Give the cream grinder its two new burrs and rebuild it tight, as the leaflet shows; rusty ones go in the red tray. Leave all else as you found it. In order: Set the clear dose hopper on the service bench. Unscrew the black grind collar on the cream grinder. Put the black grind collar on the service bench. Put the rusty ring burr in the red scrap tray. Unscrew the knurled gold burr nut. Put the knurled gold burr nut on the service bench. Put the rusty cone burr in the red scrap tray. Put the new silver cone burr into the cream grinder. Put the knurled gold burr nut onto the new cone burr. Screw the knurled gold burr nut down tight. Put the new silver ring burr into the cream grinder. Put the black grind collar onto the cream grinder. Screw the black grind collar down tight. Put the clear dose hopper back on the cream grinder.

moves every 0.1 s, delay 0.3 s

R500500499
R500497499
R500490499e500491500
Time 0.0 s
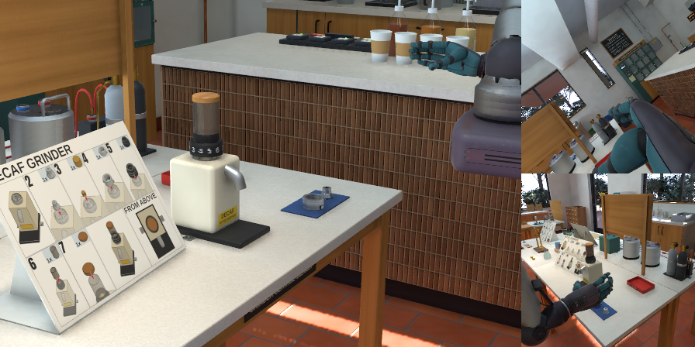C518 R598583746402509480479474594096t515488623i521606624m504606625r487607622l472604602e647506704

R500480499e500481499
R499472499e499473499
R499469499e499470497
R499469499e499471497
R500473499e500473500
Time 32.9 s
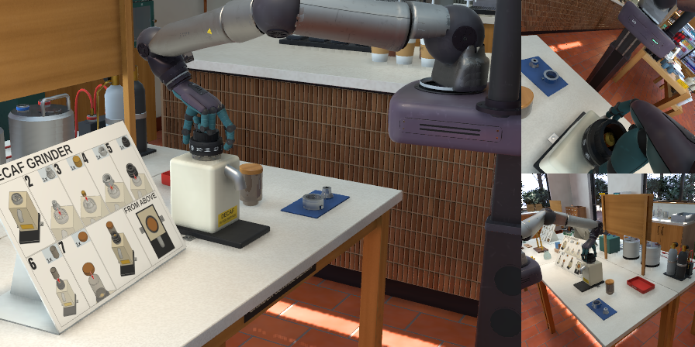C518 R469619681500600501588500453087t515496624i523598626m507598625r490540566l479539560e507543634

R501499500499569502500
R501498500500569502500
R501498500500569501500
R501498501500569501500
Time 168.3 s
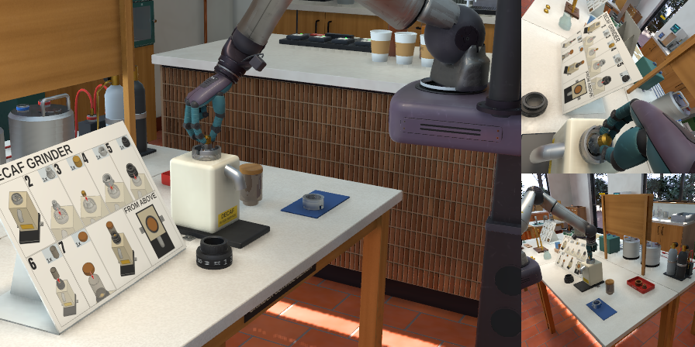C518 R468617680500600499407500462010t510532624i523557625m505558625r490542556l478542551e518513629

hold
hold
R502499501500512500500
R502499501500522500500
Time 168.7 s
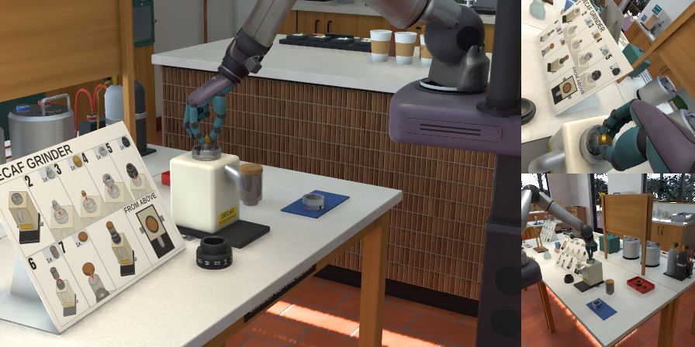C518 R468617680500600500403500476010t511533624i524558625m506558625r490543556l478542551e520511627

R502499501501521501500
hold
hold
hold
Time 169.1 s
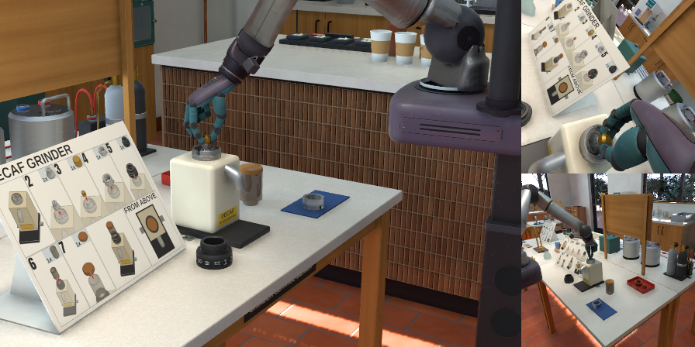C518 R469617681500600500401500486011t512533624i524558625m506559625r490543556l478542551e521510625

hold
R502499502500501499500t504507498i499497499m500495498
Rt500501500i500499500m500499500
R502499501500502500500t500498500i500502500m500502500
R502499501500501500500t500496500i500504500m500504500e499503497
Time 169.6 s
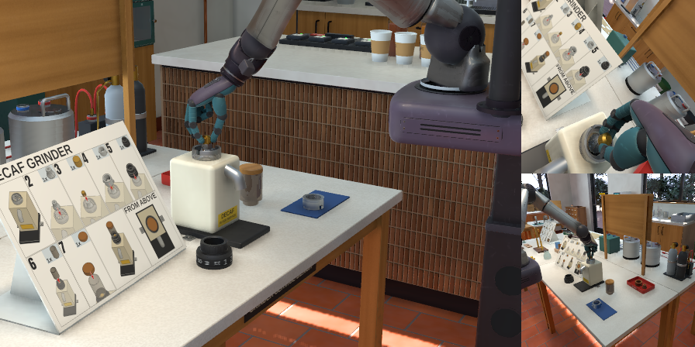C518 R469617680500600500400500496011t513533624i524558625m506559625r490543556l478542551e522510622

Rt501491500i500509500m500510500r500499502l500499501
Rt501493500i499510500m500509500r500497503l500500503
R501500500t501496500i499507500r500498506l500499504
Rt501499500i500502500m500501500r500499504
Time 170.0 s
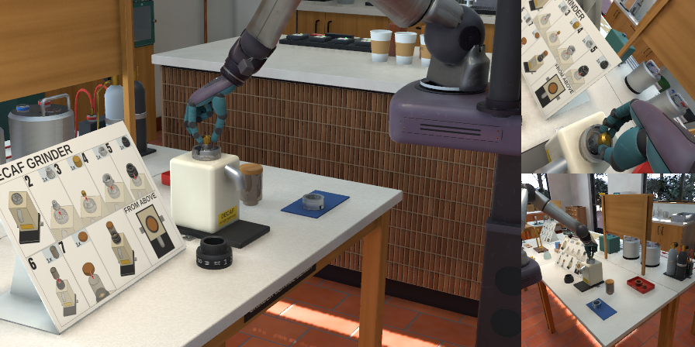C518 R469617681500600500400500498016t513530624i524562625m506562625r490543556l478542551e522510622

Rl501497504
R501498500i500499500r500500502l501498503
R501493500r500500502l501499503
R503486501t501494500i500506500m500506499r500500502
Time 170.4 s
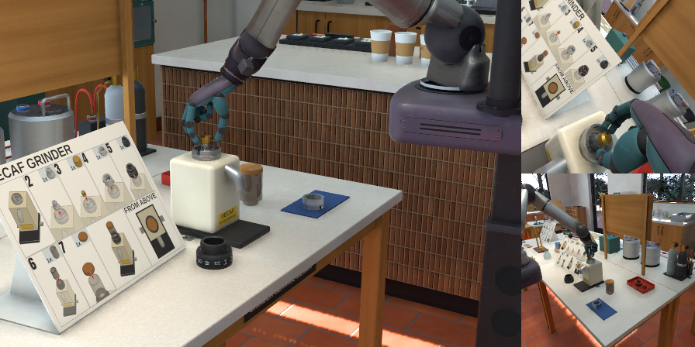C518 R469617681500600500400500498032t514524624i524571625m506570626r490540561l478541555e522510621

R510476505500501500500t501482500i500518500m500518499r500500502
R520471511500502500500t500482500i500518500m500518500r500500502l500500501
R536478520500503500500r500500502
R549492528500504500500t500495500e504489514
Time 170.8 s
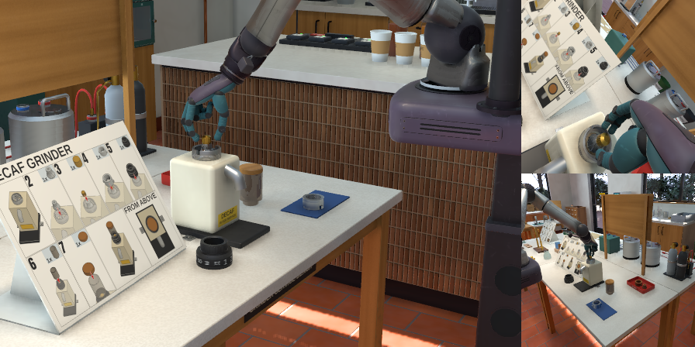C518 R469615681500600500400500498034t515522624i524571625m506571625r490540563l479539559e523509621

R558513533500505500500e491503521
R560530534499505500500e479517528
R560543533499505500500e471529536
R558549533500505500500e467539542
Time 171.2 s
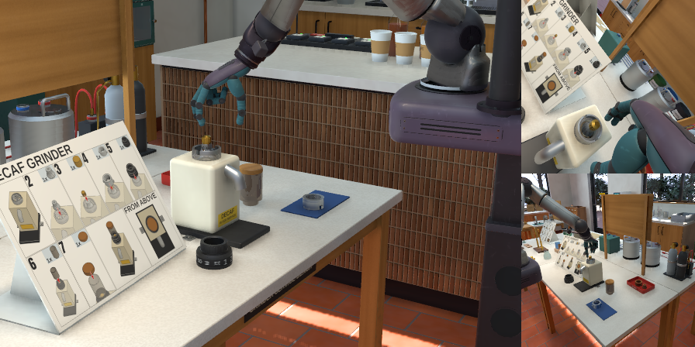C518 R479608686500600501400500501069t515505624i524589625m506589625r490540566l478539560e527502624

R557552531500506500500e467546547
R556554531500506500500e469552553
R556555530500506500500e475557559
R555555530500505500500e481561561
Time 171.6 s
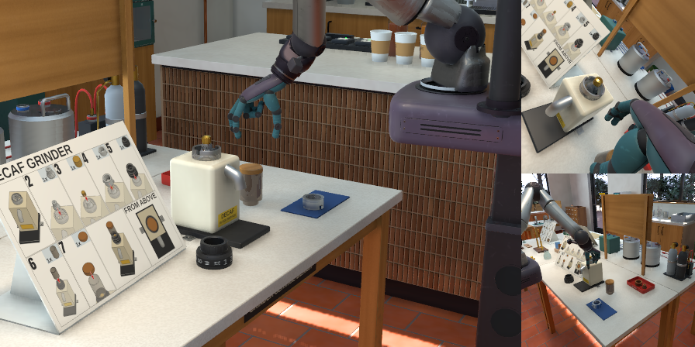C518 R498620697500600500400500507070t515504624i524589625m506589625r490540566l478539560e519510635

R552553528500505500500e489561560
R547550525500504500500e496558556
R535540518500504500500e501545543
R523528512e501531526
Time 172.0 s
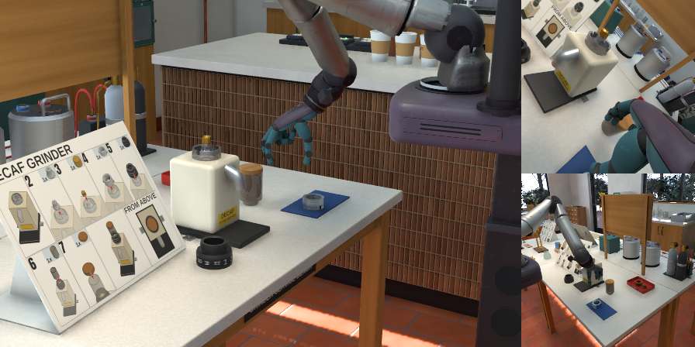C518 R517639708500600500401500514070t515504624i524589625m506589625r490540566l478539560e510529654

R511515505
hold
hold
hold
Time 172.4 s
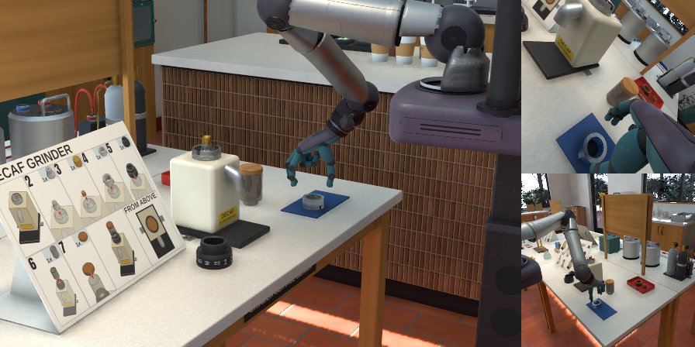C518 R530654715500600500402500518070t515504624i524589625m506589625r490540566l478539560e509545670

hold
hold
hold
R500500499
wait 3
R501503500t500502500i500499500
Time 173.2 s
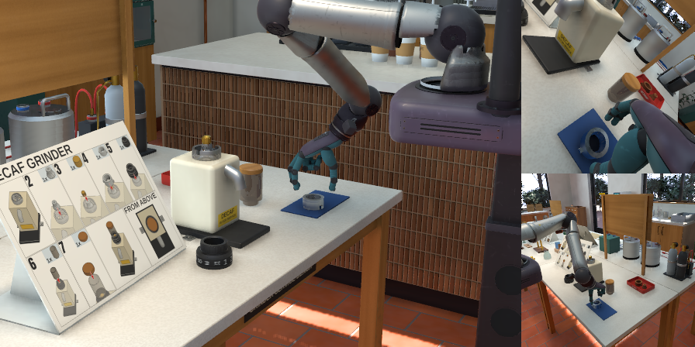C518 R531656716500600500402500518070t515504624i524589625m506589625r490540566l478539560e509547671

R501507500t500507500i500497500m500497500r500500499l501500499
R502513500t500502500i500499500m500499500r500500501l501500500
R501516500t500506500i500496500m500496500r500500499
R501515500t500499500i500499500m500499500r500500501
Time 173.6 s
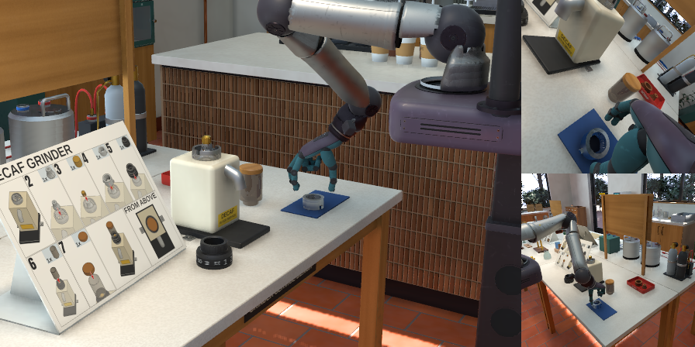C518 R531656715500600500402500518069t515505624i524588625m506589625r490540566l478539560e509547671

R501511500t500505500i500494500m500494500
R501506500t500504500i500489500m500489500
R501503500500499500500i500493500
Rt500504500i500495500m500495500
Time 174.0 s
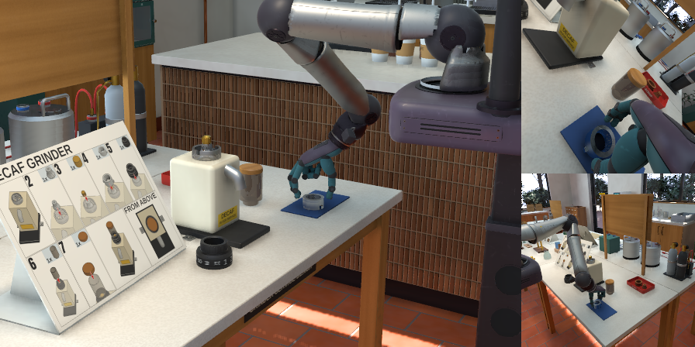C518 R531661715500600500402500519061t515509624i524585625m506586625r490540566l479539559e509551672

Rt500504500i500501500m500501500
Rt500504500
Rt500502500i500498500m500497499r500500499
Rt500507499i499494499m500492498r500500497l500501498
Rt500512498i499491499m500490498l500500497
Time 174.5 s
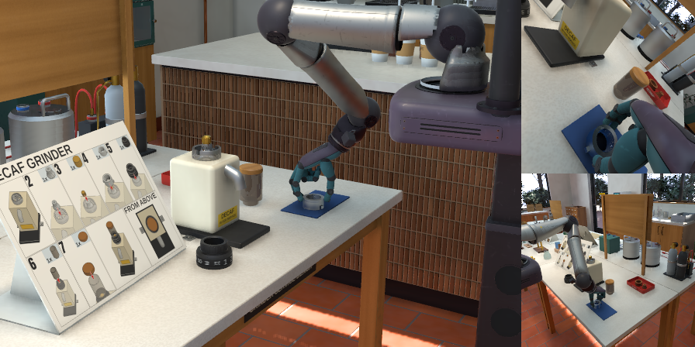C518 R531663715500600500402500518048t515515624i524578625m506579626r490540566l479539560e509552673

Rt500513498r500500497l501500497
Rt501514498m500491498r500500497l501500497
Rr500500497
Rr500500497l500500498
R501497500r500500497l500500498
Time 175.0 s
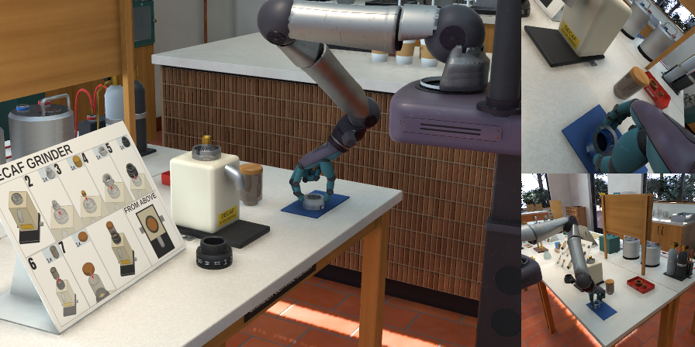C518 R531663715500600500402500518045t515516624i524576625m506577625r490540563l479539557e509552673

R501492500
R498482499500497500500t500514498r500501498l500501498
R493469496500492500500e498479486
R484457490500484500500e497469476
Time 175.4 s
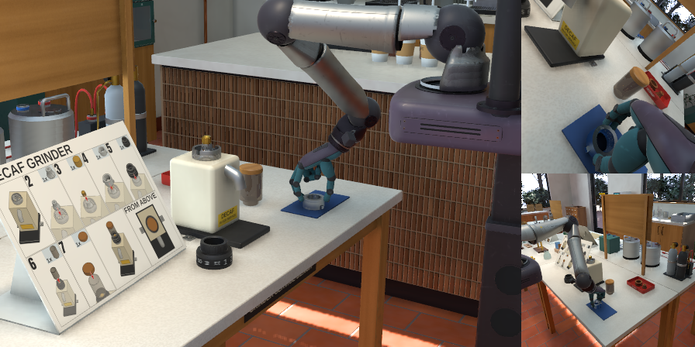C518 R531663715500600500402500518045t516516624i524576625m506576625r490540560l479539554e509552673

R473448484500474500500r499501499l500501499e497464466
R464443479500466501500e499462461
R459441476499461500500
R457441475499459500500r500501499l500501499
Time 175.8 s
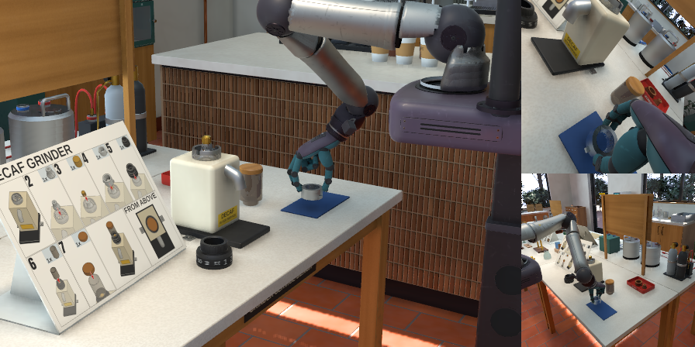C518 R528654714500600500400500510045t515516624i524575625m506576625r490541558l479540552e508546669

R456441475499458500500
R456441475500457500500e508471465
R455441475500457500500e509474468
R454443474500458500500e509479472
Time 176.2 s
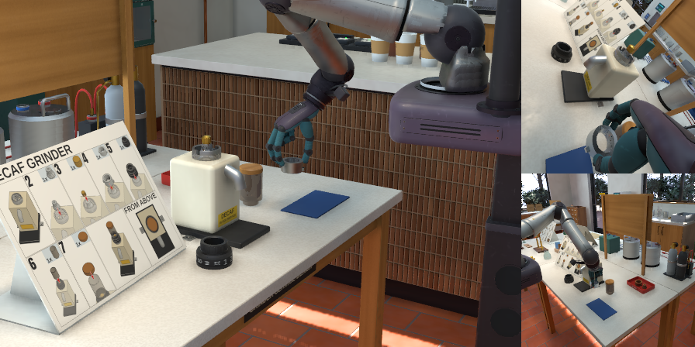C518 R515635706500600500405500467045t515516624i524575625m506576625r490542557l478541551e509533655

R453444473499458500500e509481478
R451451472499458500500e509482487
R447460470499457500500e508483497
R446479470500457500500e504489507
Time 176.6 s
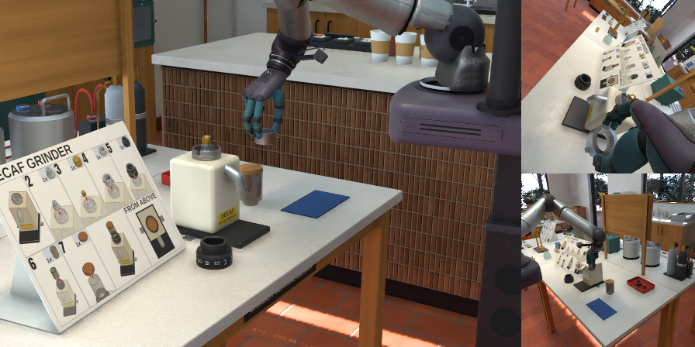C518 R499615698500600501433500425045t515516624i524575625m506576625r490542556l478542551e511523643

R448499471500459500500e496506510
R458519476500466500500
R471531484499477500500
R485531491499487501500
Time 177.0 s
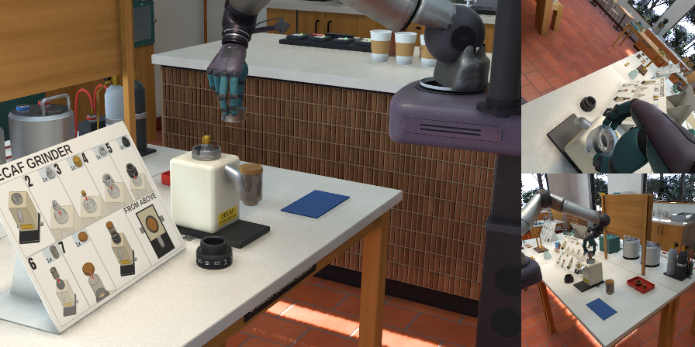C518 R481601687500600500479500402045t515516624i524575625m506576625r490542556l478542551e514517640

R495524497
R500514499500498501500
R501506500
R501502500
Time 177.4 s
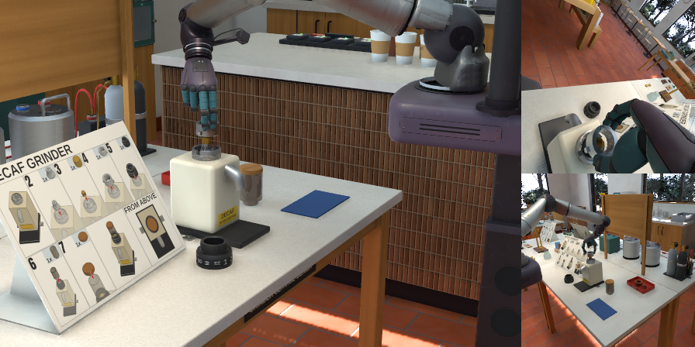C518 R469609681501600500511500401045t515516624i524575625m506576625r490542556l478542551e511525643

hold
hold
hold
hold
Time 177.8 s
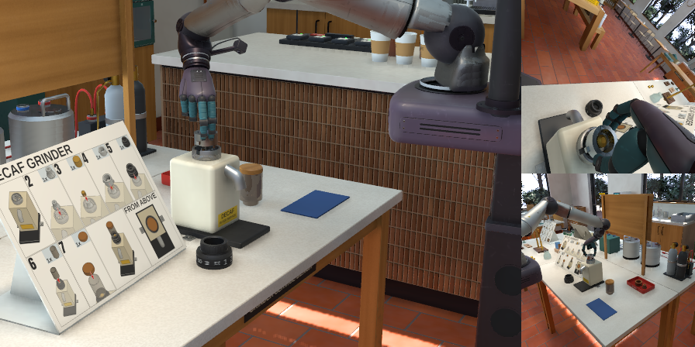C518 R468613680500600500513500401045t515516624i524575625m506576625r490542556l478542551e510528643

hold
R502498501
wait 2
R502499501
hold
R503501500500499500500
R503502500
R503505500
R502507500
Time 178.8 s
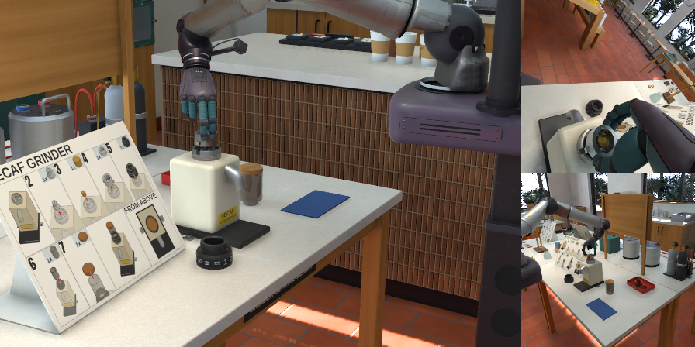C518 R469614681500600500513500401045t515516624i524575625m506576625r490542556l478542551e510528643

R501509500
R501509500
R502507501
R502506501
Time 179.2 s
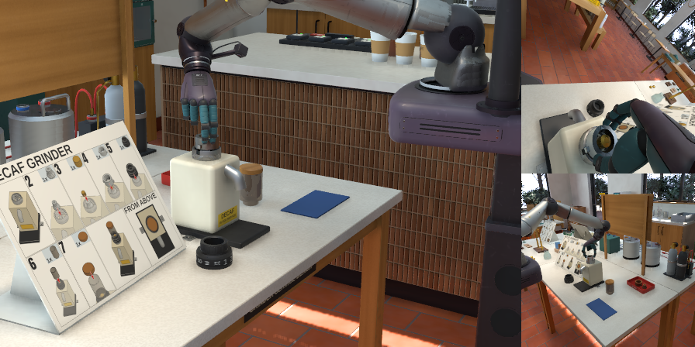C518 R469616680500600500514500401045t515516624i524575625m506576625r490542556l478542551e509528643

hold
hold
hold
R501500500t501507499i500497499m500496499
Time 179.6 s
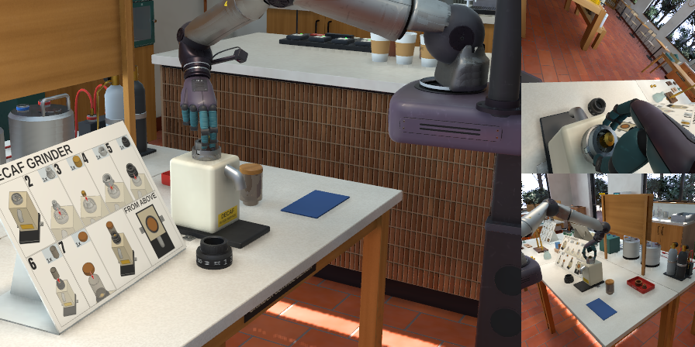C518 R469619680500600500514500401045t515516624i524575625m506576625r490542556l478542551e509530644

R501500500500501500500t499500500i499500500m500499500
Rt500498500i500502500m500502500
R502500501t500496500i500504500m500504500
Rt500492500i500510500m500509500r500499502l500499501
Rr500497503l501497503
Rt500497500i500505500r500499506l500499504
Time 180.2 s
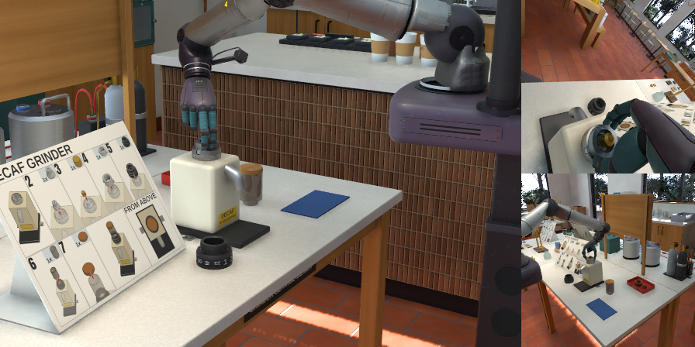C518 R469619680500600500513500401049t515513624i523577625m506578625r490542556l478542551e509530644

Rr500500504l500499503
R501496500r500499503l501499505
R501489500r500500502
R502480494500503501500t500489500i500512500m500512500r500500502l501500504
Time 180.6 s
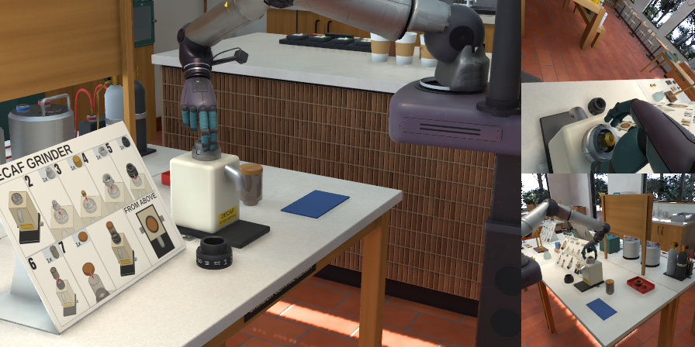C518 R469619681500600500513500401064t515507624i524586625m506586625r490540561l478540554e509530644

R504471484500507501500t500485500i500516500m500516500r500500502l500500502
R506470466500514500500r500500502
R508475446500523500500m500505500
R509488431500530500500
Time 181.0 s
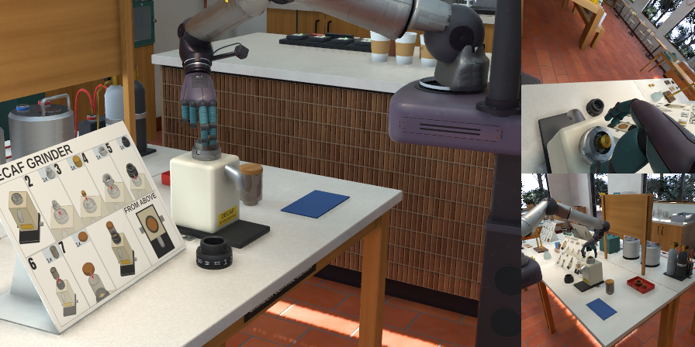C518 R469615680500600500511500401077t515501625i524593626m506593626r490540564l479539559e509528643

R511501425500534500500
R511520429500535500500e529484443
R510540440500535500500e521500451
R508559454500535501500e510516460
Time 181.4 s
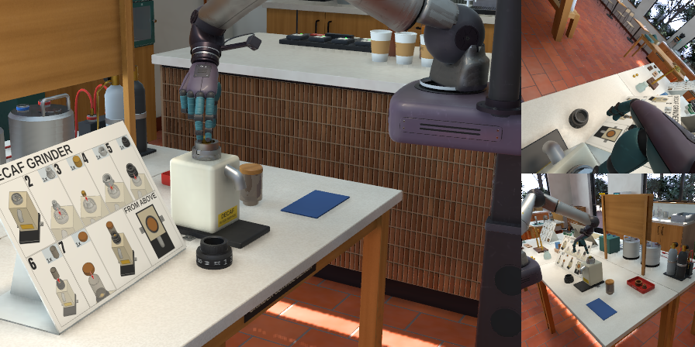C518 R471608661500600501484501401095t515492624i524602625m506601626r490540565l479539560e516516629

R506572467500536501500e500528470
R505577477500535501500e493537476
R505578483500533501500e490543480
R505568488500527501500e491542484
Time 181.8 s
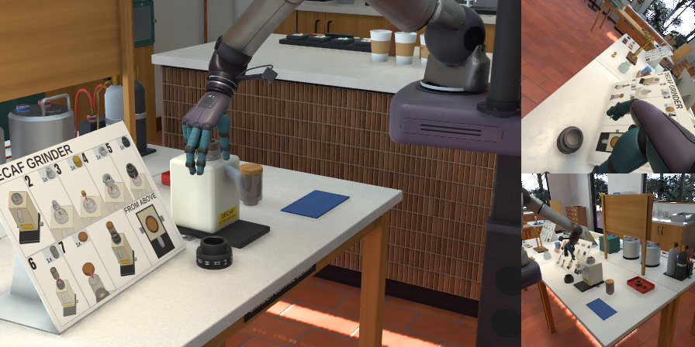C518 R473622641500600500445500416094t515492624i524602625m506601626r490540565l479539560e524514612

R504552493500519501500e493535489
R502532497501511501500
R501515499
R501505499
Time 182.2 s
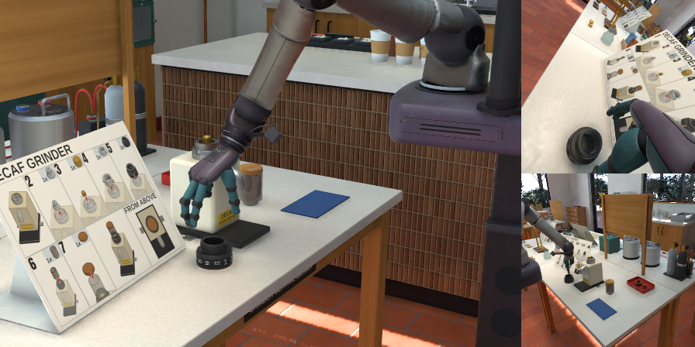C518 R475647634501600500418500442094t515492624i524602625m506601626r490540565l479539560e522527604

R501501500500500500500
hold
hold
R501504500t500503500i500496500m500497500
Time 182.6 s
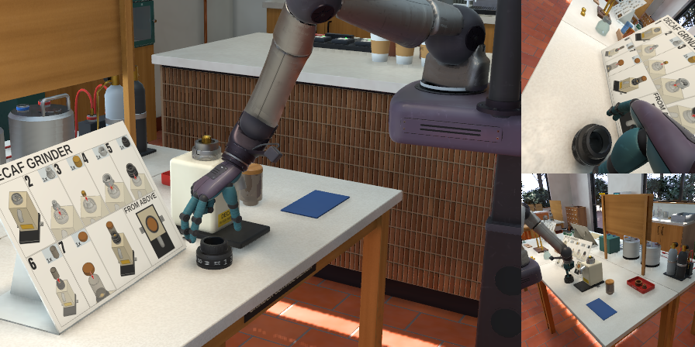C518 R475653634500600501415500448094t515492624i524602625m506601626r490540565l479539560e521533603

R501510499t500506501i500497501m500498500
R501519499t500502500i500498500m500497500
R501524500t500506501i500497500m500497500l500500499
R501524501t500499500i500499500m500499500l501500500
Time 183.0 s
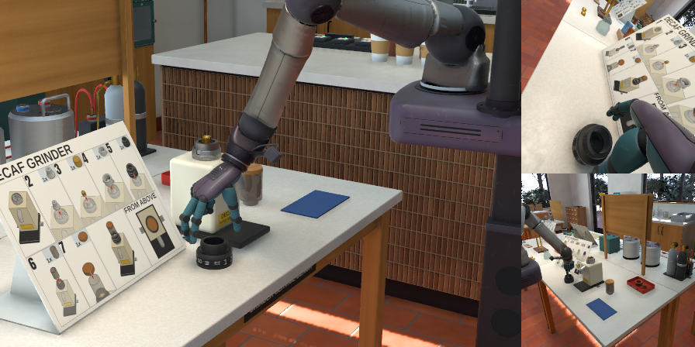C518 R475654634500600500415501448090t515494625i524599626m506600626r490540565l479539560e521533603

R501519500t500506501i500499501m500497500l500500499e496520500
R501512500t500501499i500496500m500496500l500500501
R501505500500499501500t500508499i500491499m500488500
Rt500507499i500492499m500488500
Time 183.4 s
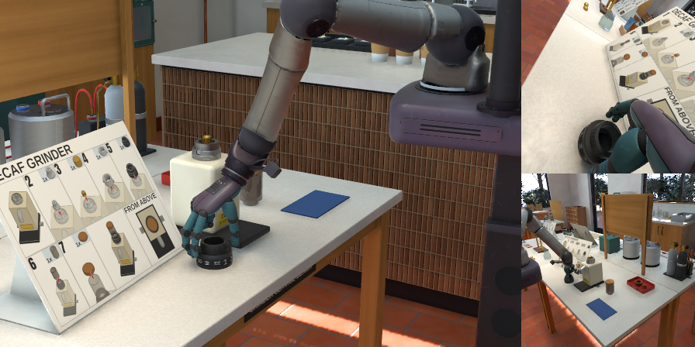C518 R475662634501600500415501448085t515498625i524597626m506597626r490540565l479539559e518539604

R501499501500499500500t500508500i500492500m500495500
Rt500498500i500495500m500501500
Rt500508500i500497500m500496499l500500499
Rt501517500i500494500m500491499r500500497l501500497
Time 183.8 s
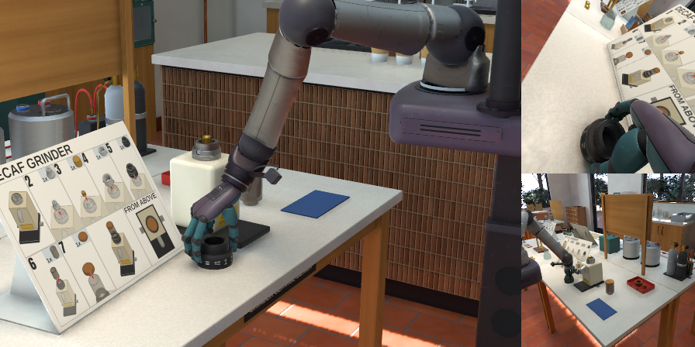C518 R474664634500600500415500447070t515504624i523589625m506588626r490540566l478539560e518543603

Rt501525498i499491500m500489498
Ri499490500r500500497l501501497
Rt501524498i499489499m500488498r500500497l501501497
Rt501523498
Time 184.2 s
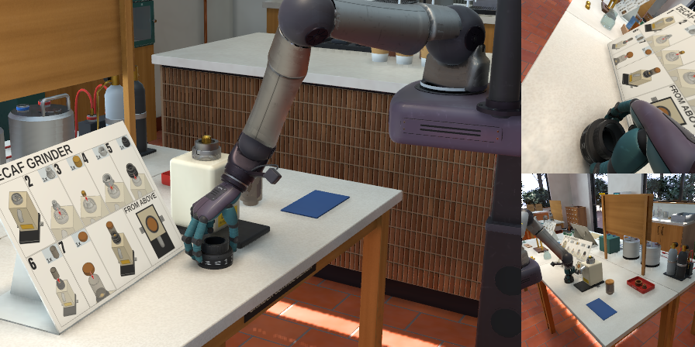C518 R475664634500600500415501447068t515505624i524587625m506587625r490540564l479539558e518543603

Rr500500497l500500498
R501496500
R501491500i499489500r500501497l500500498
R501482501500496500500
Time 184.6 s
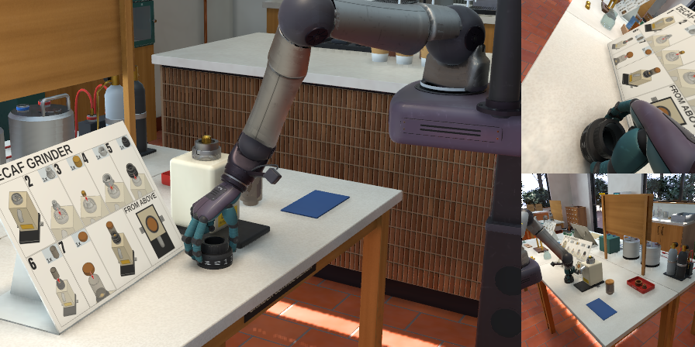C518 R475664634500600500415501447067t515506624i524588625m506588625r490540561l479540555e518543603

R501472502500488500500
R501463503500475500500r500501499l500501499e500481508
R500458505499460500500e497484512
R500456506499448500500e494490516
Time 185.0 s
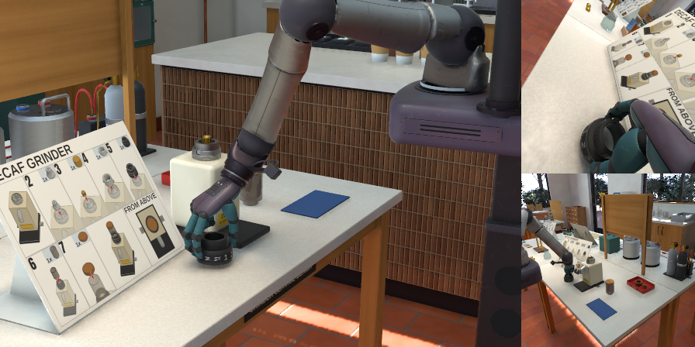C518 R475661634500600500417501445067t515506624i524588625m506588625r490541558l479540553e518541603

R500456508499440499500r499501499l500501499e493495516
R501455509500437499500e493498515
R501455510500436499500e494500512
R501455510500435499500e496501508
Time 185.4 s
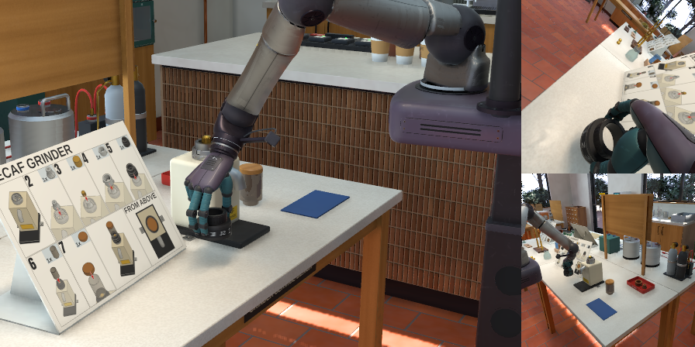C518 R474647635499600500451500413067t515506624i524588625m506588625r490541557l478541552e518535607

R501455510500435499500
R500456511500435499500
R500456512500435498500e501493503
R499457513500435498500e503489501
